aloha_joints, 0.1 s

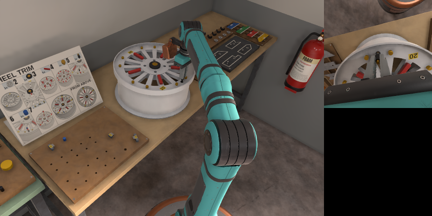R joints 37 -6 98 0 87 -43, 491 -324 193, 0 0 -100, -10 99 -1, 11. Base. Camera -105 459 919, 48 -53 -70, -69 -72 8
[0.646, -0.101, 1.714, -0.001, 1.520, -0.746, 0.10, 0.000, 0.000, 0.000]

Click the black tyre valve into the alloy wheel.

[0.644, -0.103, 1.740, -0.001, 1.496, -0.745, 0.00, 0.000, 0.000, 0.000]
